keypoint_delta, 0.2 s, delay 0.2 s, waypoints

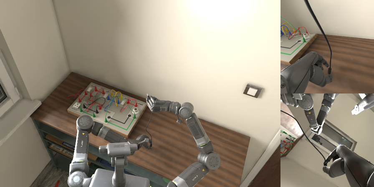R 68 1098 970, -54 9 84, -84 1 -54, 2, tips 13 33 125, 16 56 126, 7 46 63, -11 43 56, -22 42 51. L 88 1489 913, 59 80 2, 5 -1 -100, 16, tips 15 -26 124, 16 -69 125, 6 -44 74, -10 -40 66, -21 -39 59. Base. Camera 2364, 1 74 68, 100 -2 0

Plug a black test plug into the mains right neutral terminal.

R500500500496501499503501503t504515496i502487496m500499501r500500500l500500500 L505500502497502513499502485t500493498i501507498m500500499r500499499l500500500 B500499500
